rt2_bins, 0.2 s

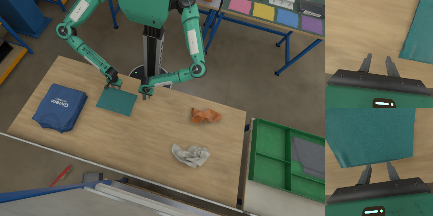R 482 -130 890, 0 0 -100, 0 -100 0, 43. L 482 126 891, 1 0 -100, 1 -100 0, 40. Base. Camera 1043 330 2123, -38 -4 -93, -28 96 8

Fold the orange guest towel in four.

0 128 128 128 128 128 128 156 128 128 128 128 128 128 162 130 174 128
